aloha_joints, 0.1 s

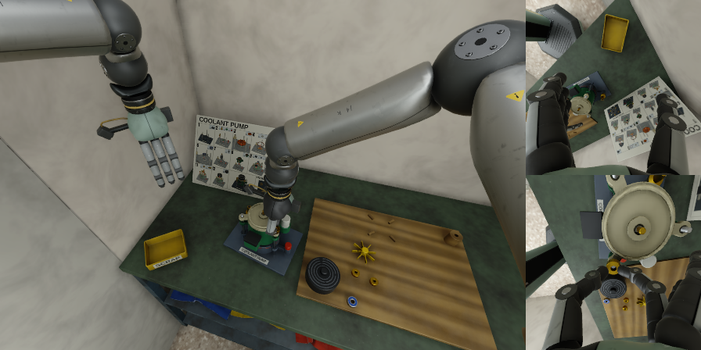R joints 112 8 -132 99 -48 15 -157, 510 -45 1034, 0 1 -100, 92 -40 0, 13, tips 0 -17 145, 23 102 129, 0 14 146, -23 99 132. L joints 126 31 -126 88 -76 31 -9, 587 246 1225, -1 0 -100, 87 49 -1, 126, tips 0 76 145, 23 -74 147, 0 -74 147, -23 -74 147. Torso joints 890. Base. Head -1 45. Camera 138 0 1619, 70 -1 -71, -2 -100 0
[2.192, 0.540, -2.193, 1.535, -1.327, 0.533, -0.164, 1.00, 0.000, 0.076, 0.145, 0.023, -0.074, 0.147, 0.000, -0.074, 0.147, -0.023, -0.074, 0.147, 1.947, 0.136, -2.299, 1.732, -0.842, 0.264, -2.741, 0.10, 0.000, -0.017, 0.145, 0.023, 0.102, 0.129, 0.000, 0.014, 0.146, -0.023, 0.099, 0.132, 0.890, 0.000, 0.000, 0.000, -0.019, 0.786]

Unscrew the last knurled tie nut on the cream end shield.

[2.193, 0.540, -2.193, 1.536, -1.327, 0.533, -0.163, 1.00, 0.000, 0.076, 0.145, 0.023, -0.074, 0.147, 0.000, -0.074, 0.147, -0.023, -0.074, 0.147, 1.950, 0.136, -2.298, 1.732, -0.844, 0.271, -2.748, 0.06, 0.000, -0.017, 0.145, 0.023, 0.102, 0.129, 0.000, 0.011, 0.145, -0.023, 0.103, 0.129, 0.890, 0.000, 0.000, 0.000, -0.018, 0.787]
